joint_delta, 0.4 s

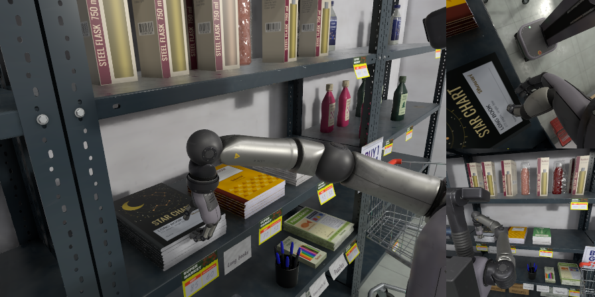R joints 106 -14 99 50 92 99 50, 522 182 75, 68 18 -71, -69 -18 -71, 27, tips 13 20 104, 17 59 105, 3 60 105, -10 59 102. Torso joints 595. Base. Camera 29 550 459, 68 -66 -32, -70 -71 -5

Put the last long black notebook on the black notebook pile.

R575547474722408455781499t500500500i501500500m500500500r501500500 B500500500
